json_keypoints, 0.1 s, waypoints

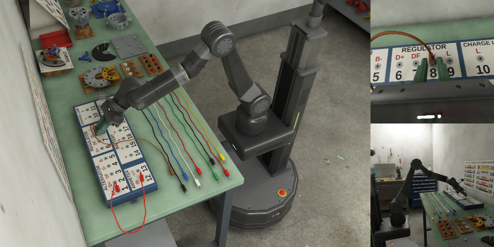R 752 -62 63, 72 0 -70, 0 -100 0, 19. Base. Camera 826 958 1146, -27 -62 -74, -91 42 -1
{"arm": {"points": [666.3, -61.8, 146.9, 752.5, -42.8, 63.3, 752.3, -81.6, 63.3]}, "base": [0.0, 0.0, 0.000]}

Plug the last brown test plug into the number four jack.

{"arm": {"points": [649.6, -61.2, 167.2, 735.5, -42.4, 83.3, 735.3, -81.2, 83.4]}, "base": [-0.4, -0.3, 0.000]}
